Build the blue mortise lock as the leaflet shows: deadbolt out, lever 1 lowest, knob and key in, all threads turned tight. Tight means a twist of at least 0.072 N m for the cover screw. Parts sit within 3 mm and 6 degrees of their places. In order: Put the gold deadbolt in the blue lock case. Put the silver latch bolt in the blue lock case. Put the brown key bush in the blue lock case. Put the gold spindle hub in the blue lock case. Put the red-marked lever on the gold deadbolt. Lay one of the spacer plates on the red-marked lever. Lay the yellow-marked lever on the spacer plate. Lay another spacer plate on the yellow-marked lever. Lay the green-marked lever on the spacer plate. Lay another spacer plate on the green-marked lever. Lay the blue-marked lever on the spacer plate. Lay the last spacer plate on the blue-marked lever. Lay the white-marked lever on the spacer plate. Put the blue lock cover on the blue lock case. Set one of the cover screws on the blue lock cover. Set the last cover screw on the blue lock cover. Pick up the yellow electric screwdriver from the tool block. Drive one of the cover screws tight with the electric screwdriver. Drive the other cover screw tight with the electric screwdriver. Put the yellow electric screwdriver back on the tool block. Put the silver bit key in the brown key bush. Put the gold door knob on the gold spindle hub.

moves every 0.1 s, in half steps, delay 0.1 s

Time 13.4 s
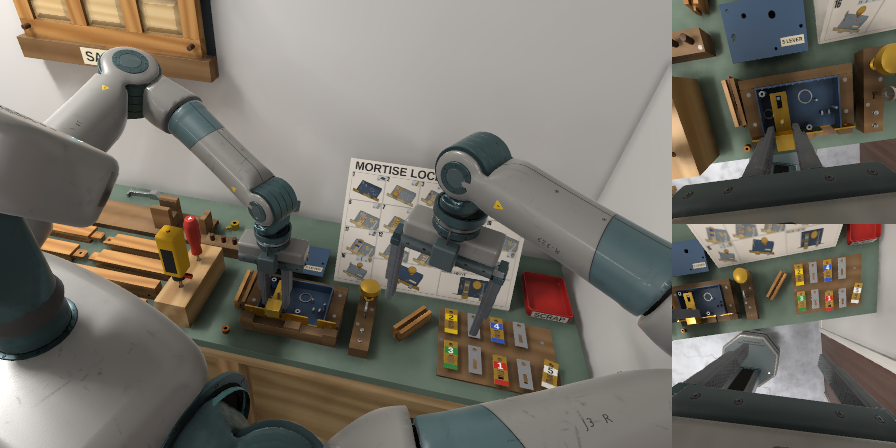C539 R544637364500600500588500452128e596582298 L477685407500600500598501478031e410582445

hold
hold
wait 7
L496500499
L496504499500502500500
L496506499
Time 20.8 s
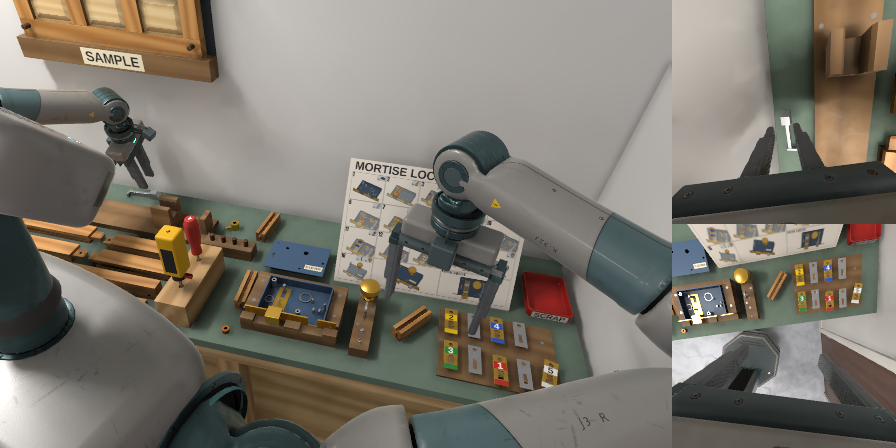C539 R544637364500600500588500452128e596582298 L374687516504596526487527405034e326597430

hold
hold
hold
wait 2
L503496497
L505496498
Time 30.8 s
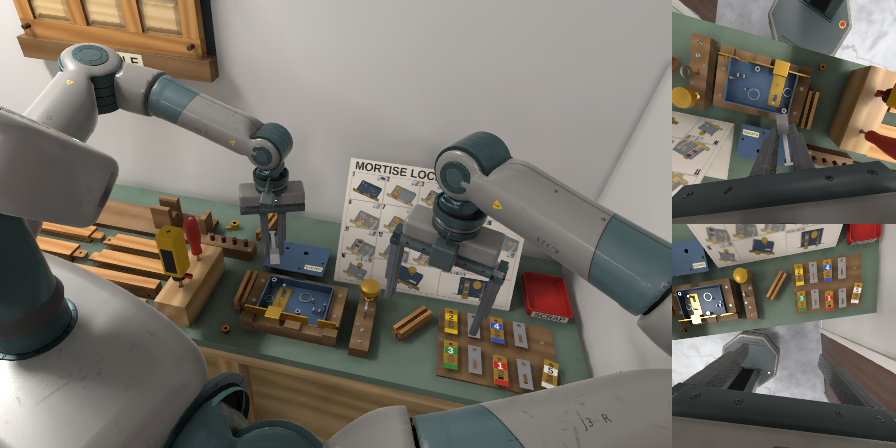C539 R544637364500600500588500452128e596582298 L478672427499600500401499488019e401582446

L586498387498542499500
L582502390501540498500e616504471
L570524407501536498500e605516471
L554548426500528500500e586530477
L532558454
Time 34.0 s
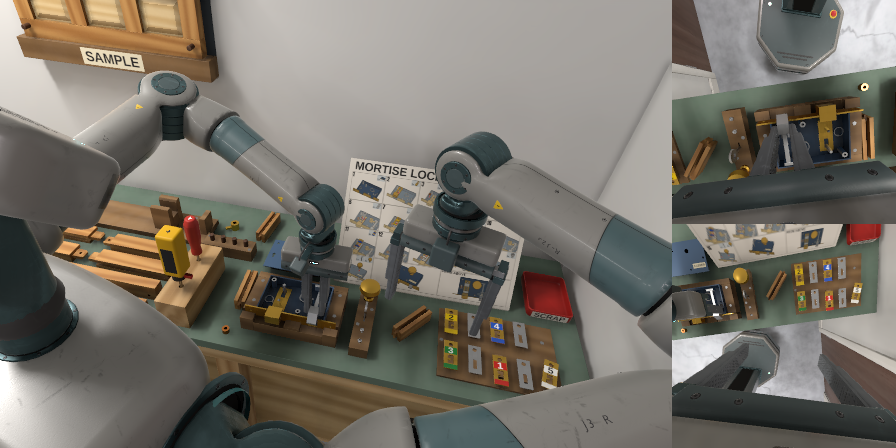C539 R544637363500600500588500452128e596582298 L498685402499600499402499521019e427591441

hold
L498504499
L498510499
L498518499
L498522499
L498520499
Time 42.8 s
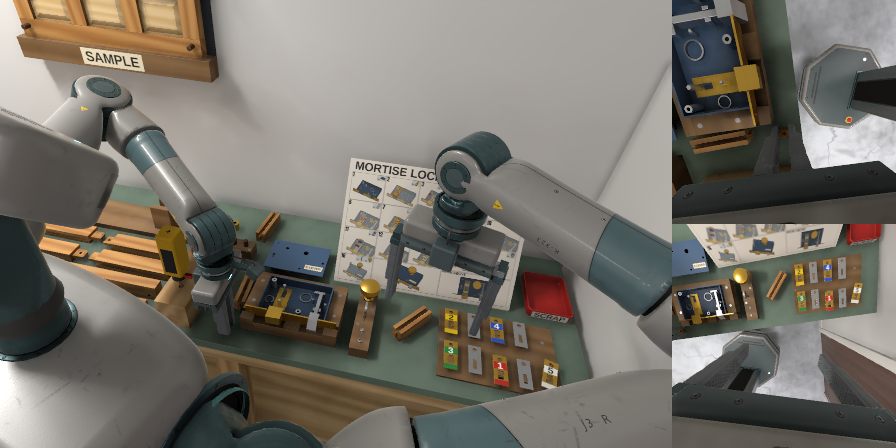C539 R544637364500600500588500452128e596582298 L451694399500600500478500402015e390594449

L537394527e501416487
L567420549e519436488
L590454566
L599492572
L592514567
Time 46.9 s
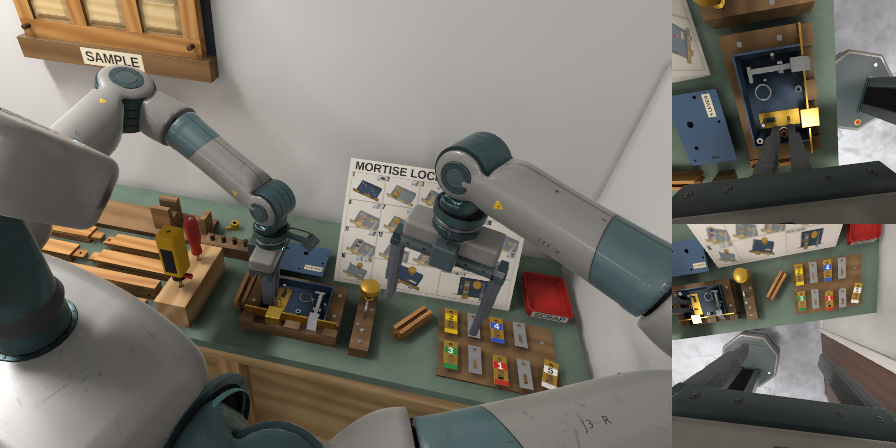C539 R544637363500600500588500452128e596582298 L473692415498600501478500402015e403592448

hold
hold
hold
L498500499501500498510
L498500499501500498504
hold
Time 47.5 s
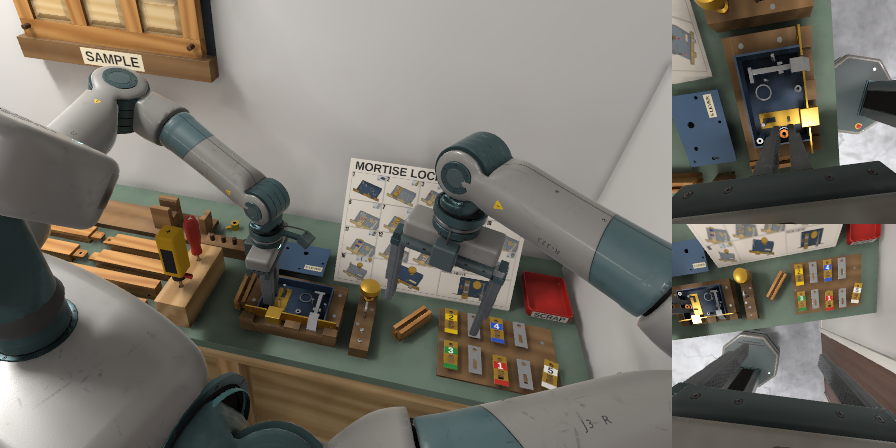C539 R544637363500600500588500452128e596582298 L473692415500600500478500402025e402593448

hold
L496498499
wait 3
L498488499
L498478499
L498466499
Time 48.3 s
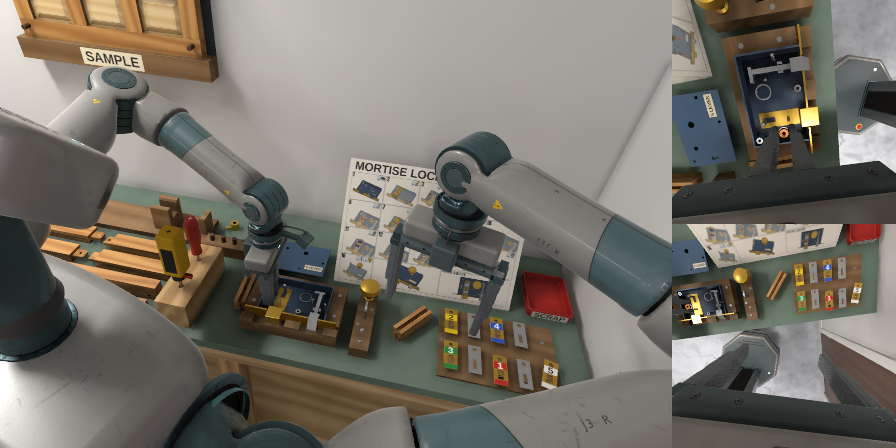C539 R544637364500600500588500452128e596582298 L473691415500600500478500402019e401592448

L497460503
L490458515500506500500
L482462536500514500500
L467474564500526500500e445488503
L454486592500536500517e430496503
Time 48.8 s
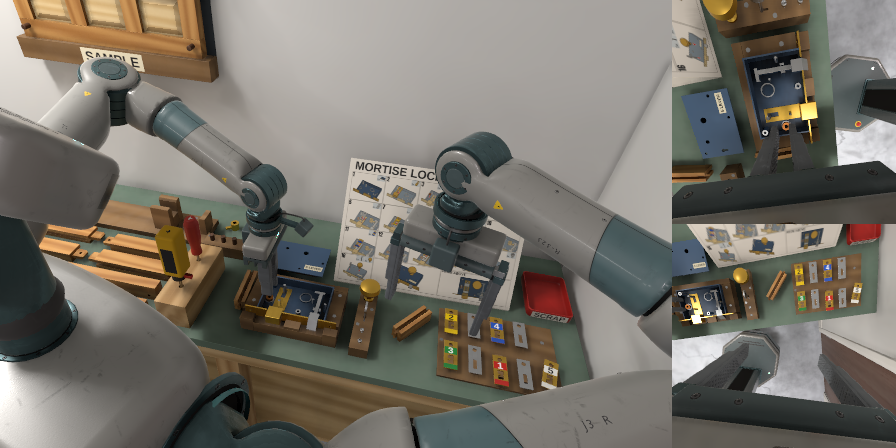C539 R544637363500600500588500452128e596582298 L472684418500600500474500403019e396588448

L445494612500544500500e419504504
L442498619500548500500e416508502
L441498621500548500500
L442500619500548500500
L442498619500548500500
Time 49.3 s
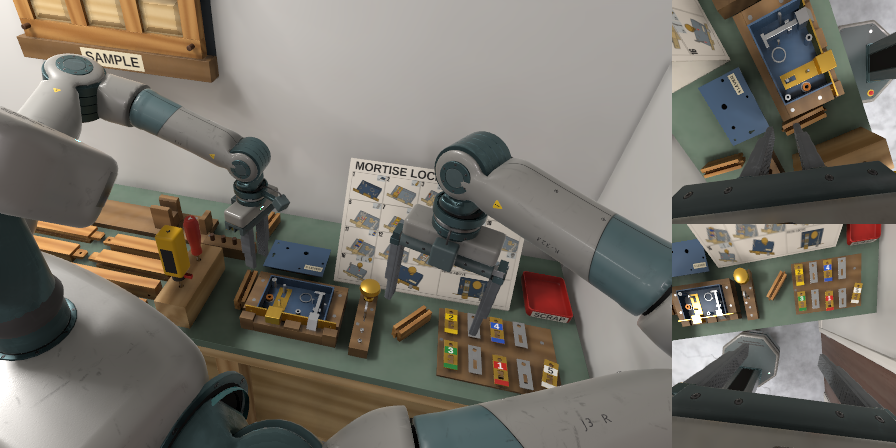C539 R544637364500600500588500452128e596582298 L461683441500600500446500416036e379589448

L442498619502548501500
L443498622502548501500
L444498620502548501500
L444498620502550501500e477512498
L443502617502548501500
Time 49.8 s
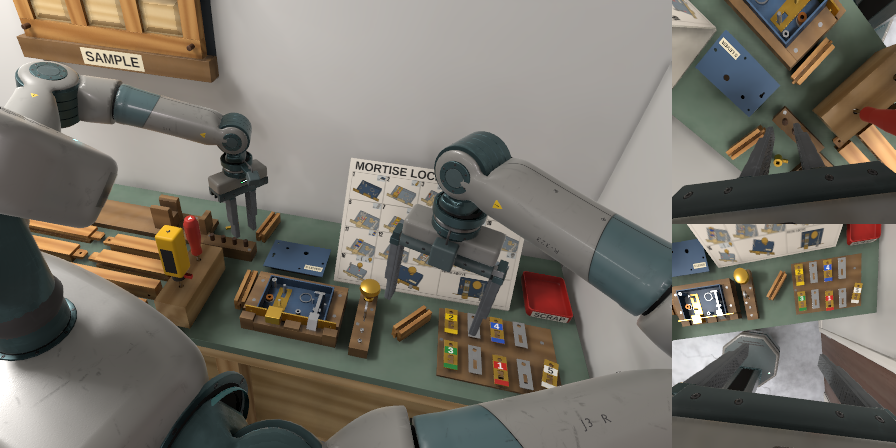C539 R544637364500600500588500452128e596582298 L450683466500600499421500439036e369592447

L449518605502544501500
L457536584503536499500
L472544556
L485542528502512501500
L495526509
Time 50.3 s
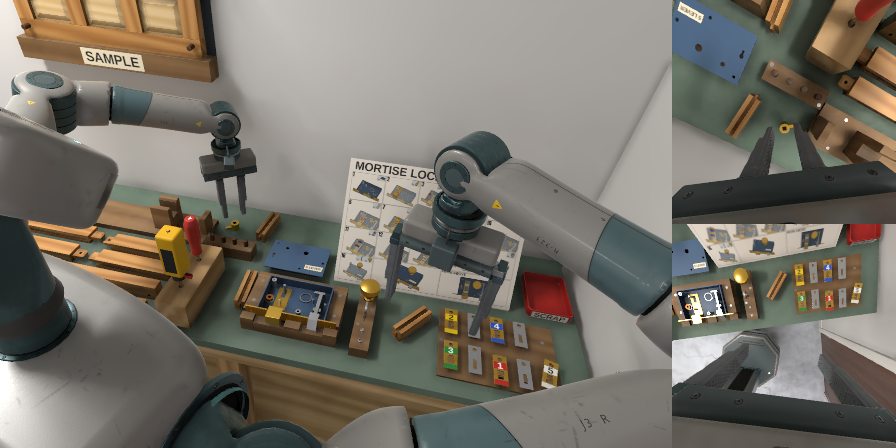C539 R544637364500600500588500452128e596582298 L441688484500600500408500461036e367598448

hold
hold
hold
hold
hold
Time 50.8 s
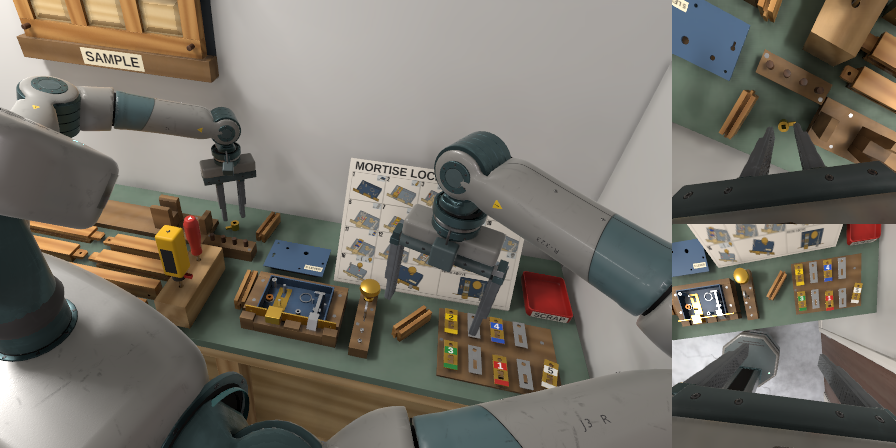C539 R544637364500600500588500452128e596582298 L441691485500600500407500462036e368599448

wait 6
L501504498
L501512498
L501524498
L499530497
L499528497
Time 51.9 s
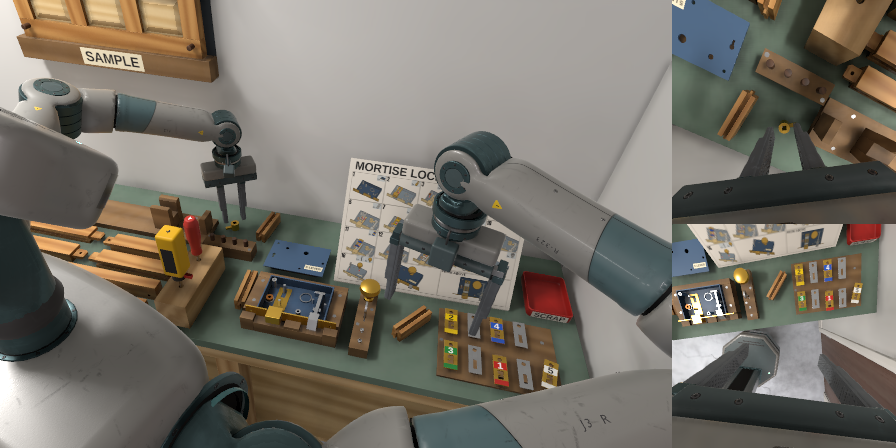C539 R544637364500600500588500452128e596582298 L441694485500600500407500462036e369600448

L499522497
L499512497501500498500
hold
hold
hold
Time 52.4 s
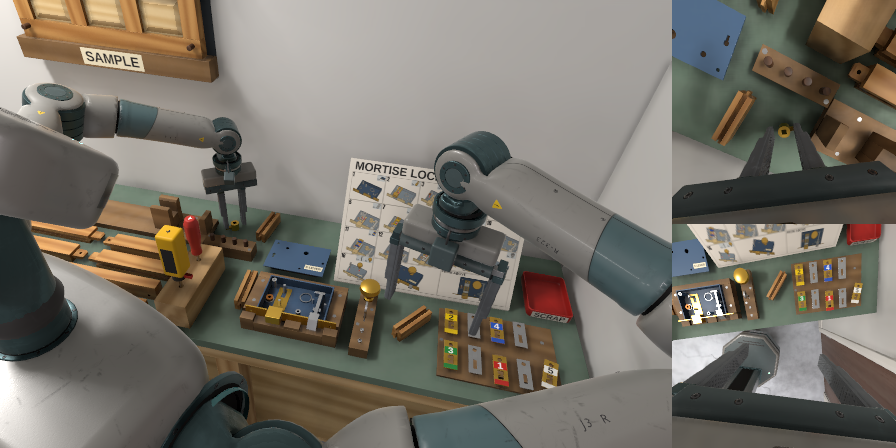C539 R544637364500600500588500452128e596582298 L441697485500600500407500462036e369602448

hold
L498498499500500500477
hold
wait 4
L499486497
L499470497
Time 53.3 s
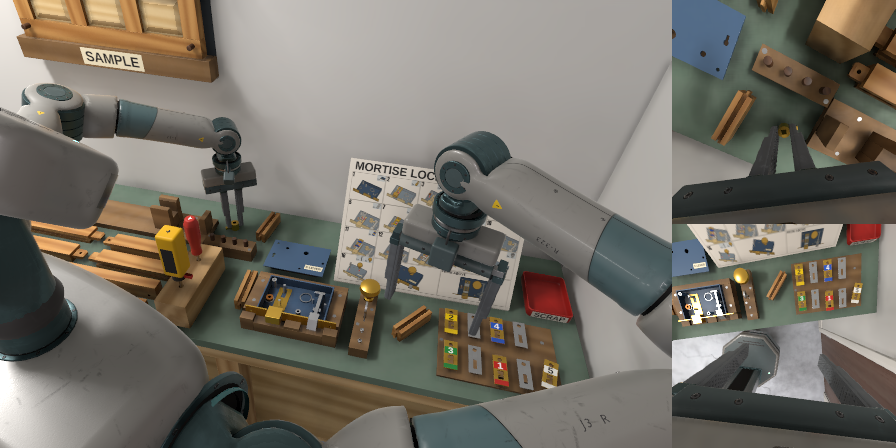C539 R544637364500600500588500452128e596582298 L441697485500600500407500462020e369602448

L501438498e501466498
L501414496500498500500
L510408485500486500500
L517420472500472500500
L528448461499460502500
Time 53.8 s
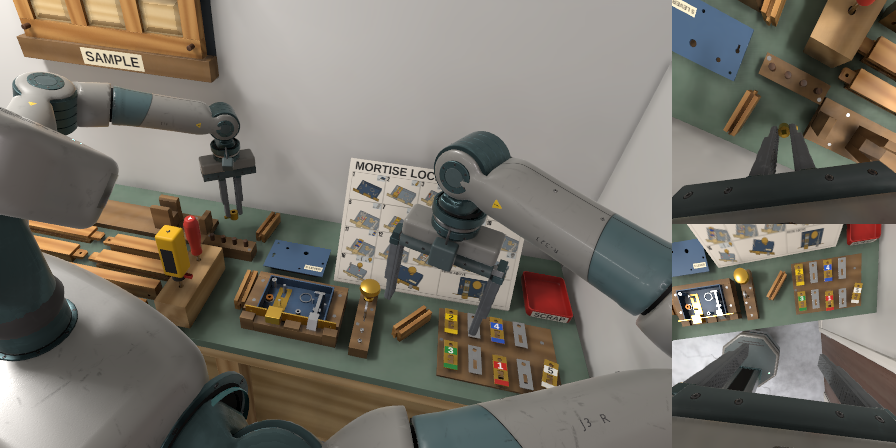C539 R544637364500600500588500452128e596582298 L441686485500600500408500460020e367595447

L532474456499454502500
L533490453498452499500
L533498453498452499500
L534498451500452500500
L534498451500450500500
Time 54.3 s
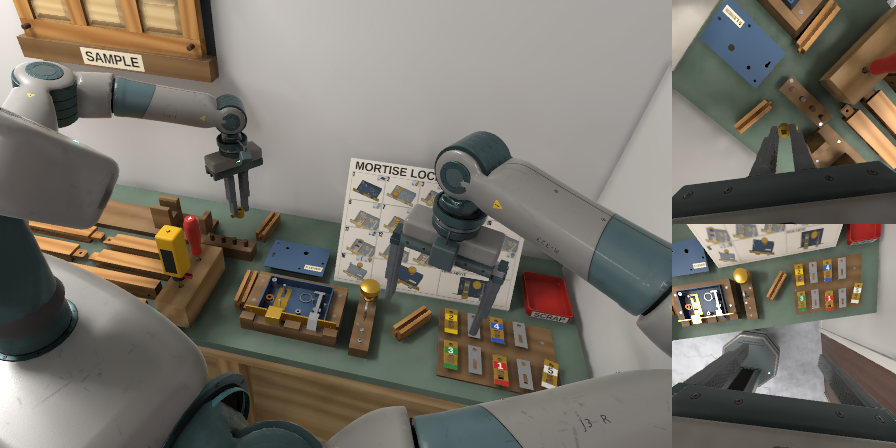C539 R544637364500600500588500452128e596582298 L448680475500600500427500432020e371591447

L534498451500450500500e529488502
L533496453501450498500
L533496453501452498500
L533498453500452500500
L533500453498450499500
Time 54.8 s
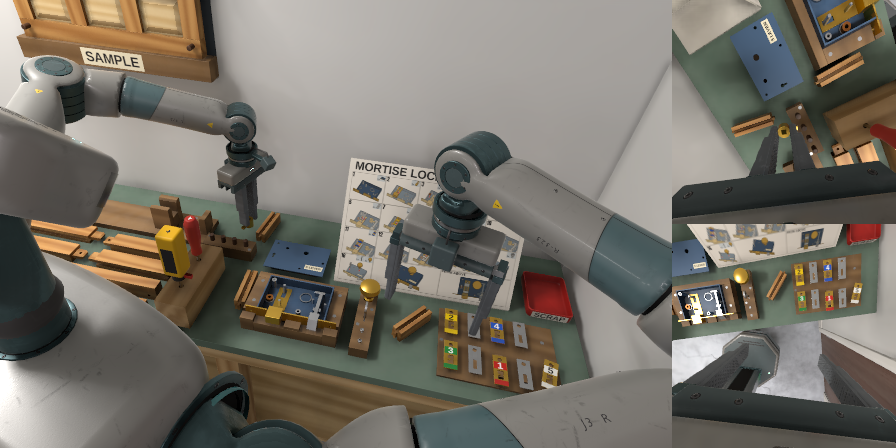C539 R544637364500600500588500452128e596582298 L456679466500600500455500411020e376588448

L533498453498450499500
L534498451500450500500
L533498453500450500500
L534498451500450500500e539488500
L533498453500450500500
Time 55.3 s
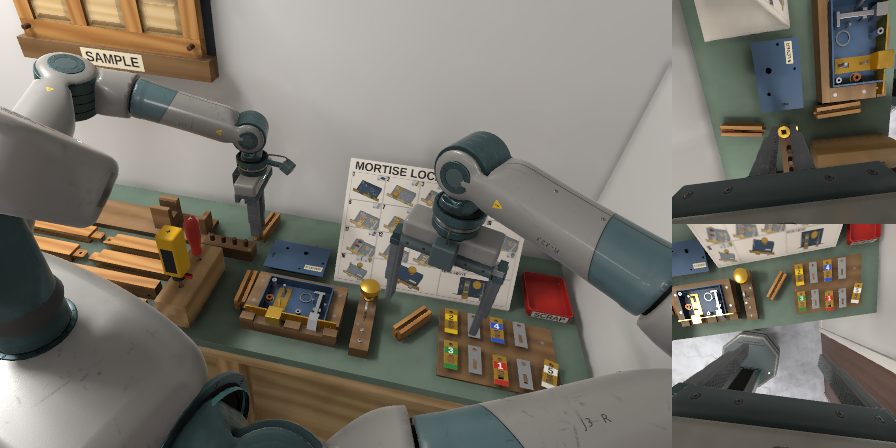C539 R544637364500600500588500452128e596582298 L462679457500600500485500401020e381587448

L533498453500450500500
L533498453500452500500
L533498453500452500500
L533496453500450500500
L533496453500450500500
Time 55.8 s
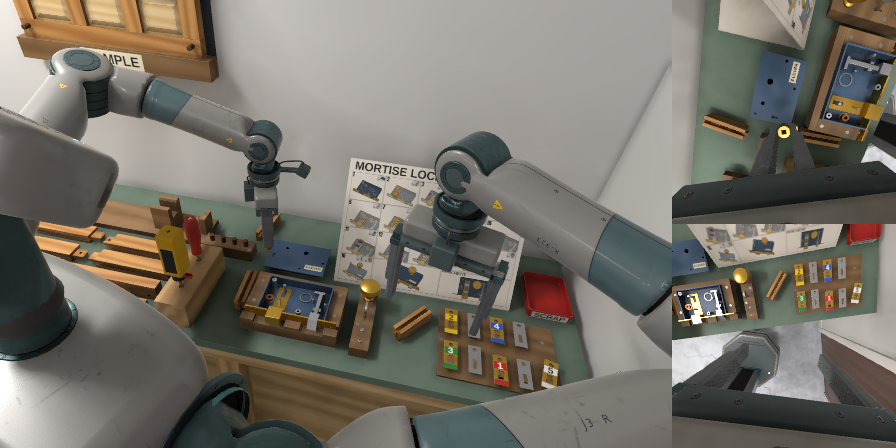C539 R544637364500600500588500452128e596582298 L470680447500600500524500403020e390585448

L534498451501450498500
L533498453501450498500e543490495
L533498453498450499500e545488494
L533498453498450499500e548490492
L533498453500452500500
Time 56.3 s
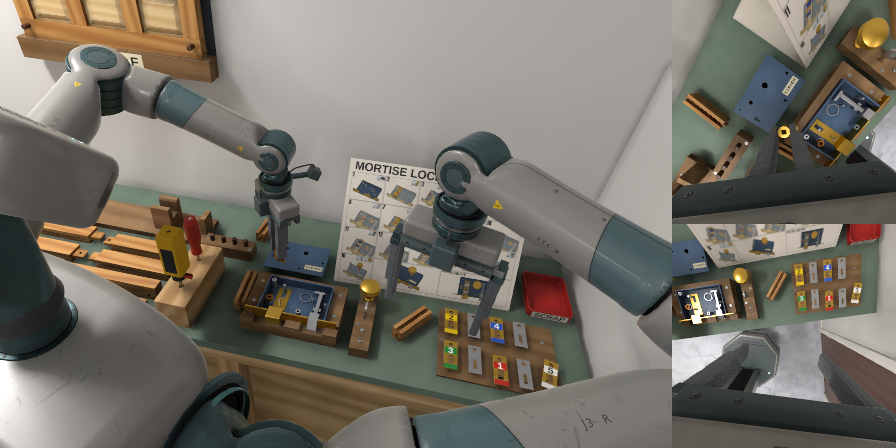C539 R544637364500600500588500452128e596582298 L477679437500600500556500417020e399582447

L533498453500452500500
L531498452500450500500
L531498452500450500500
L531498452500450500500
L533498453500452500500
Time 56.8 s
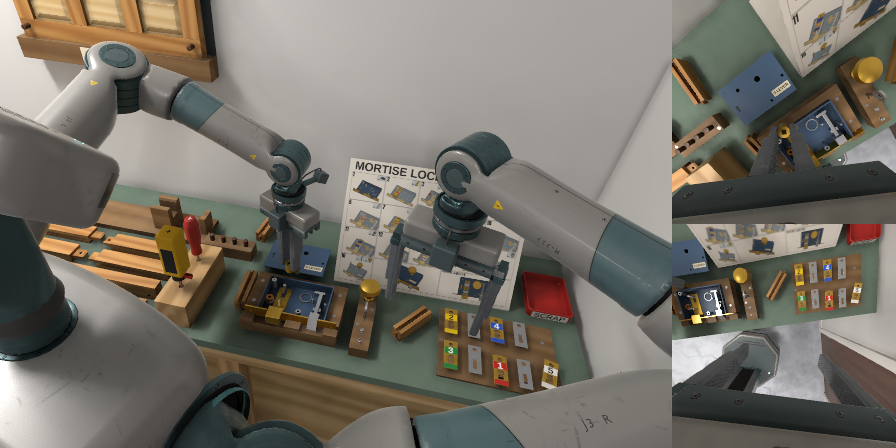C539 R544637363500600500588500452128e596582298 L484679428500600500581500442020e408580445

L533498453500452500500
L532498454501454498500
L528498459501456498500
L520504469500466500500
L512508479498478499500
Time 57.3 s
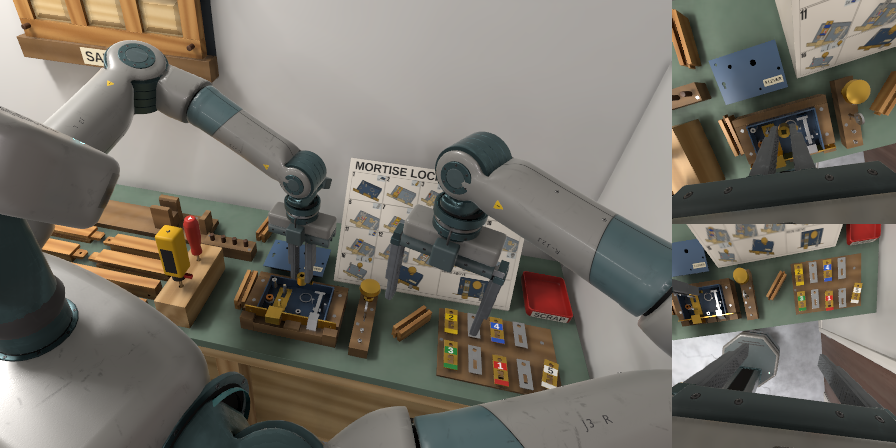C539 R544637363500600500588500452128e596582298 L491679419500600500596500472020e417579442

L504510489498488499500
hold
hold
hold
hold
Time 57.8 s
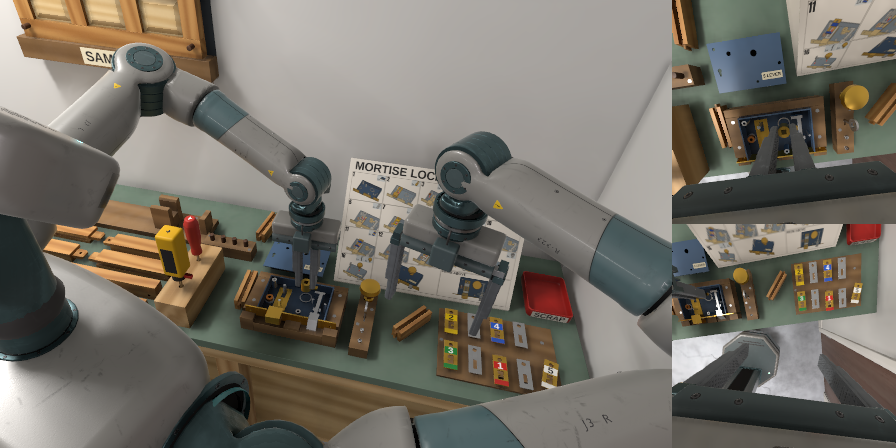C539 R544637363500600500588500452128e596582298 L493681417500600499598500479020e418580442

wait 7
L496498499
hold
hold
L496502499500500496500
L496508499499500491500
L496516500497500486500e474516512
L496522500496500481500e462520516
L496524500494500481500
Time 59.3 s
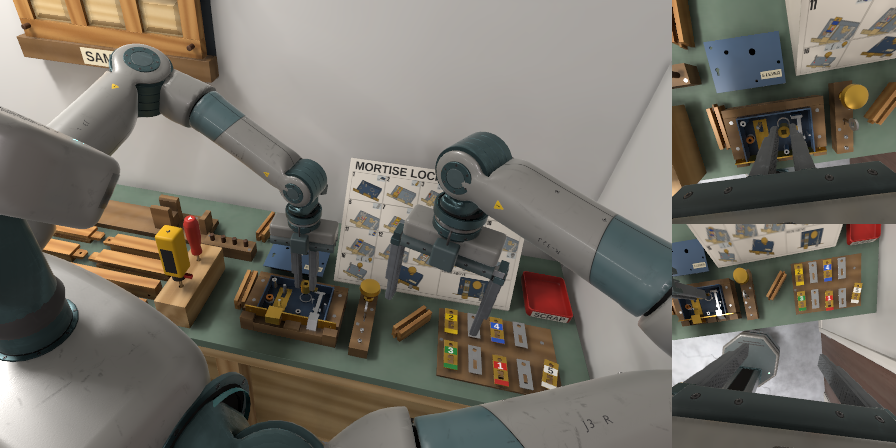C539 R544637363500600500588500452128e596582298 L493683417505600499598495479020e414581443

L496524499494500481500
L496518499
L496514499
hold
L496506499
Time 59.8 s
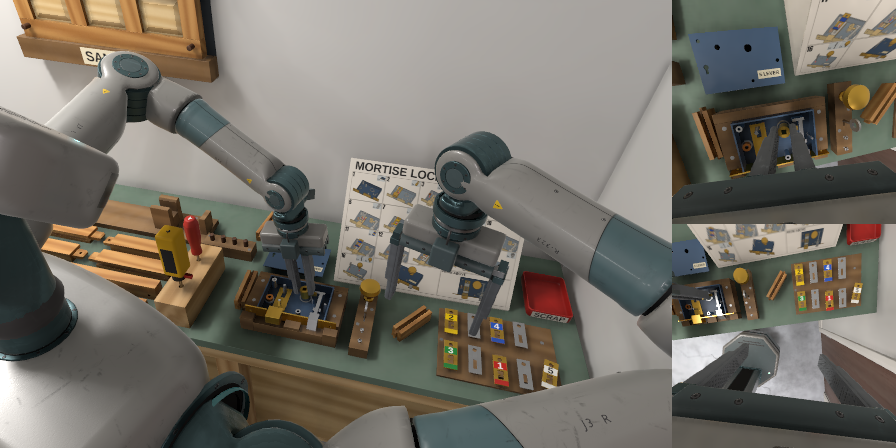C539 R544637364500600500588500452128e596582298 L492687417515599496597485479020e409585445

hold
L496504499501500503500
L498502499502500505500
L498502499503500510500
L501500498503500514500
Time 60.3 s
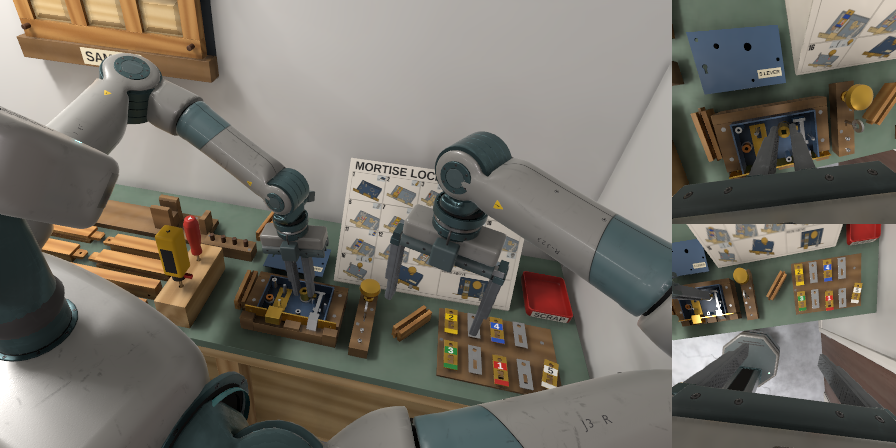C539 R544637363500600500588500452128e596582298 L492688417513599497597487479020e411586445

L501500498504500519500
L501500498506500519500
L498500499504500517500
hold
hold
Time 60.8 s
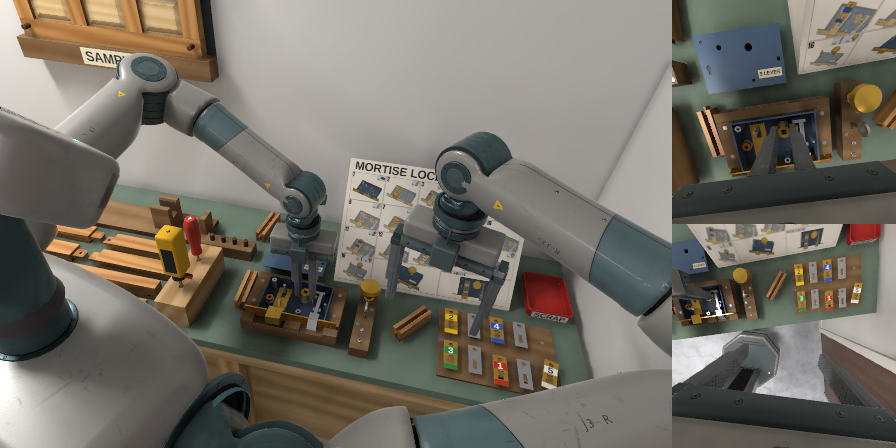C539 R545637363500600500588500452128e596582298 L493689417501600499598499479020e420584442

hold
hold
hold
L498498499500500500510
L498498499500500500504
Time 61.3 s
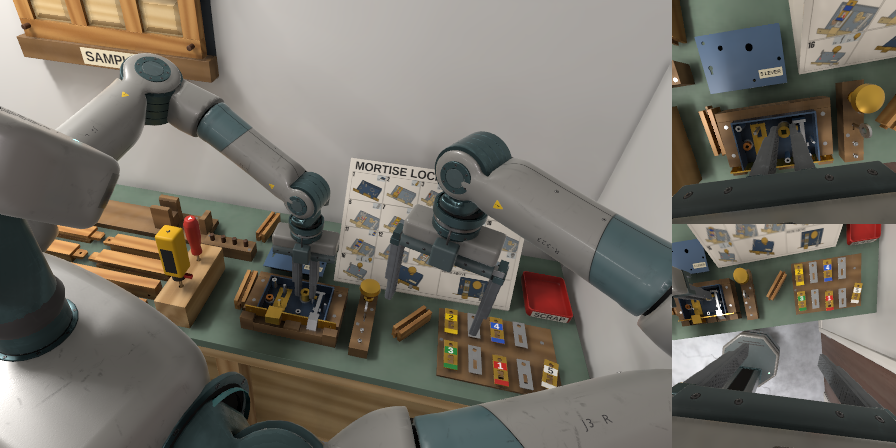C539 R544637363500600500588500452128e596582298 L492689417500600499598500479030e420584442

hold
hold
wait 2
L498488499
L498476499
L498458499
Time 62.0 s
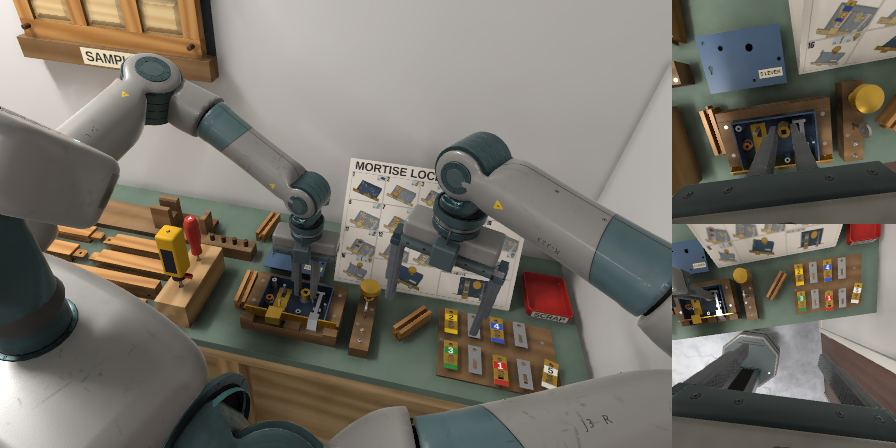C539 R544637364500600500588500452128e596582298 L493688417500600499598500479024e420584442

L496440499
L496414499
L496390499e482434487
L496372499
L494362500
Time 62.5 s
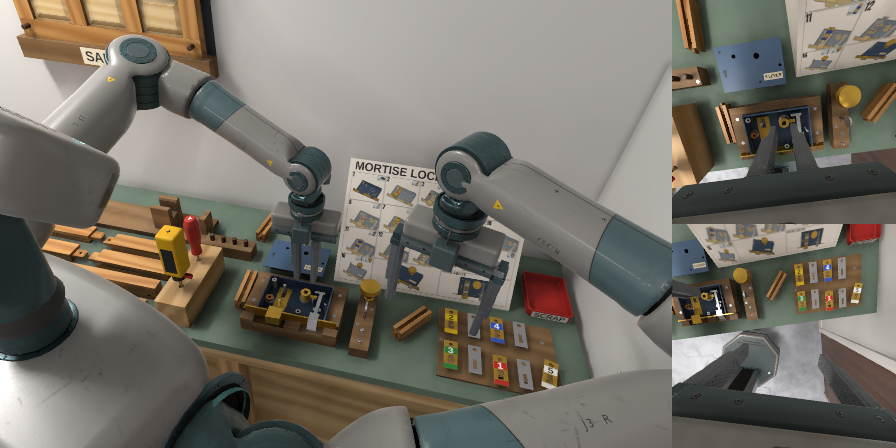C539 R544637364500600500588500452128e596582298 L492673417500600499598500479024e417576441

L475364503
L454372508
L422400515
L393428522
L374460527
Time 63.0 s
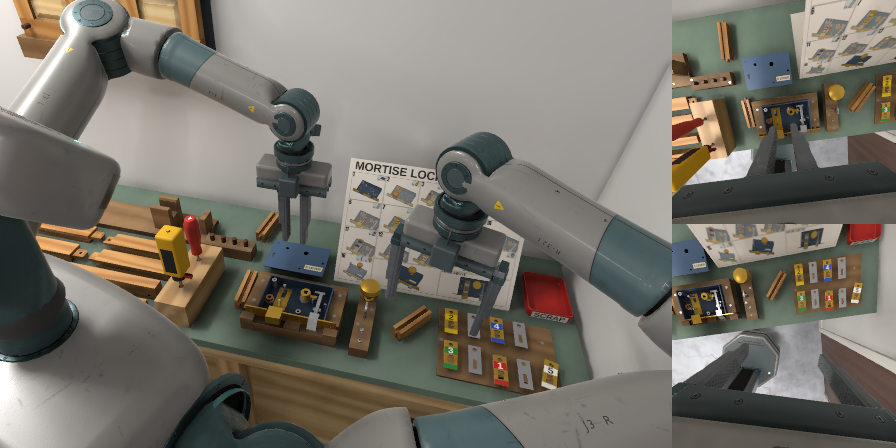C539 R544637363500600500588500452128e596582298 L482647419500600500598500479024e401560439

L365482528e367496507
L361494528
L361498528
L361498528
L361500528
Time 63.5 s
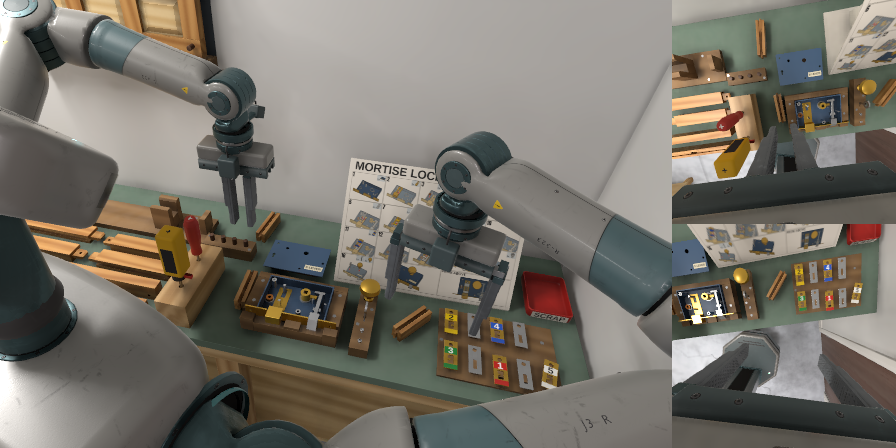C539 R544637363500600500588500452128e596582298 L455644425501600499598499479024e372561439

L359500528e358530478
L361500528e359532470
L361498528e360536462
L362500527
L361498528
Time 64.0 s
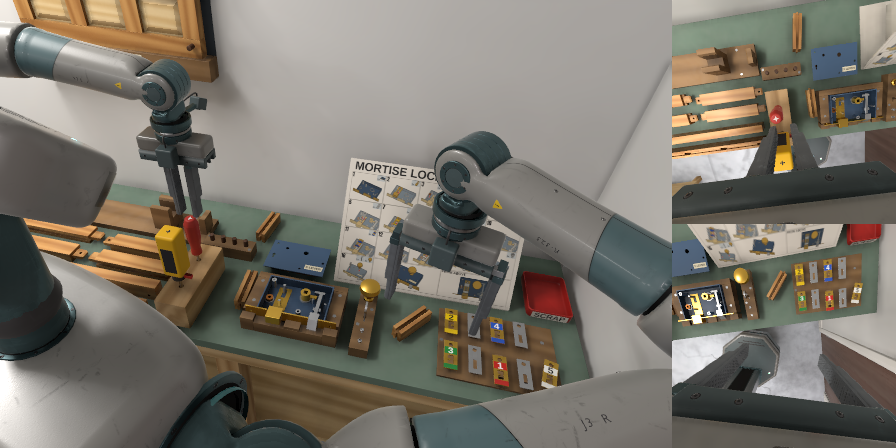C539 R544637364500600500588500452128e596582298 L426645431501600499598499479024e341569433

L363500529
L370498528
L380500523
L410504517
L440508511e458528471
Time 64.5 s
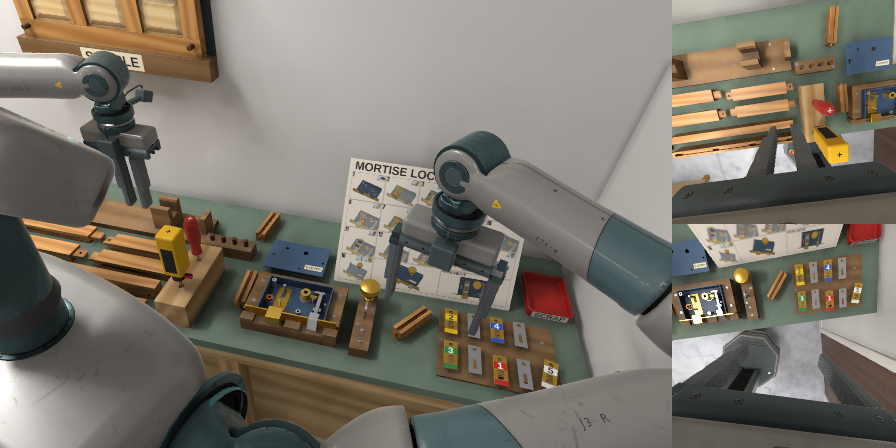C539 R544637364500600500588500452128e596582298 L401645437501600499598499479024e317582421

L470508506
hold
hold
hold
hold
hold
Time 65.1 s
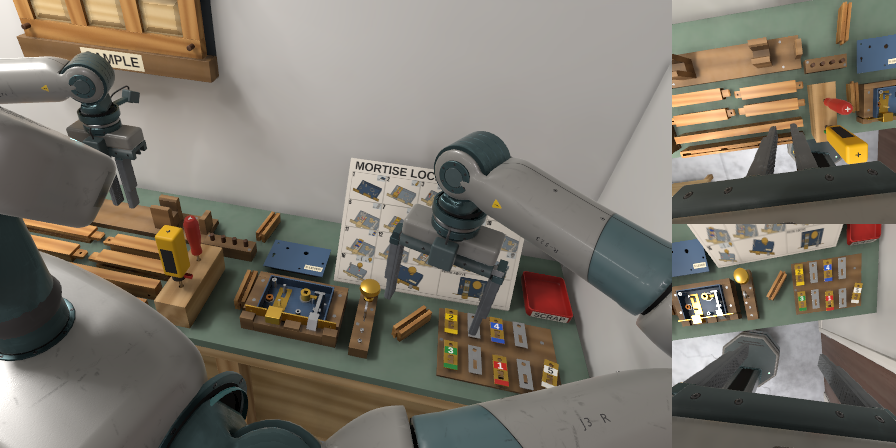C539 R544637364500600500588500452128e596582298 L397646438500600499598500479024e314584419

L501498496
L503498497
hold
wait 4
R495500496499502502500
R489502496500506506500
